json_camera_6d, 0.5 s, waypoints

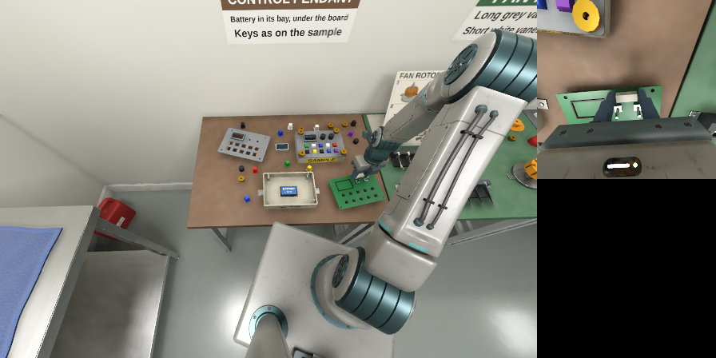R 362 -17 860, 0 47 88, 97 -20 11, 41. Base. Camera 785, 0 -47 -88
{"arm": {"position": [0.362, -0.017, 0.860], "rotation": [-0.228, -0.857, 0.462, 0.974, -0.202, 0.106], "gripper": 0.041}, "base": [0.000, 0.000, 0.000]}

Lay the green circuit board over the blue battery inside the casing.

{"arm": {"position": [0.359, -0.028, 0.837], "rotation": [-0.229, -0.857, 0.461, 0.973, -0.203, 0.106], "gripper": 0.001}, "base": [0.000, 0.000, 0.000]}
